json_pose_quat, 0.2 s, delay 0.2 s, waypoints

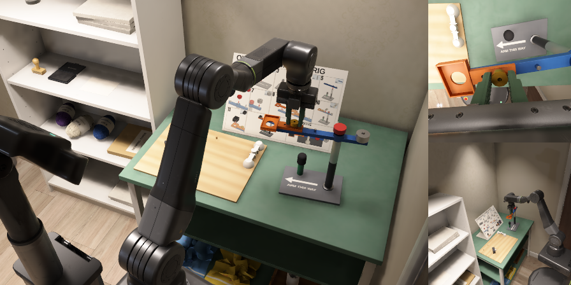R 651 -77 271, 0 -1 -100, 22 -98 1, 25. Camera -343 -483 1143, 60 43 -67, 56 -83 -3
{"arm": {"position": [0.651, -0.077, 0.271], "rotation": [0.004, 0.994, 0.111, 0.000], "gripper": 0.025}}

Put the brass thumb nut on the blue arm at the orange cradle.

{"arm": {"position": [0.651, -0.077, 0.270], "rotation": [0.003, 0.993, 0.114, -0.001], "gripper": 0.039}}
